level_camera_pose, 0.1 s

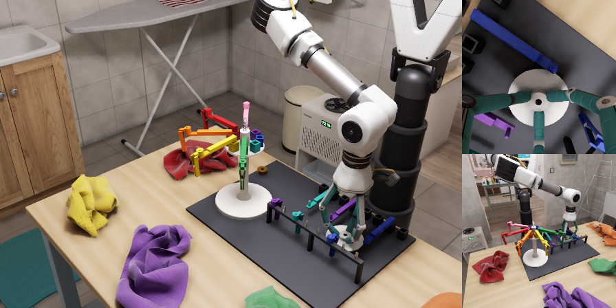R 263 771 857, 1 100 0, -69 0 -72, 21, tips 0 -18 198, 15 9 198, -14 8 198. Base. Camera 803, 0 54 84, 100 0 0
R566693464501600500431500428021t500500500i500500500m500500500 B500500500

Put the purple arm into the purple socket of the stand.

R566693464500600500431500428007t500509498i488493496m511492496
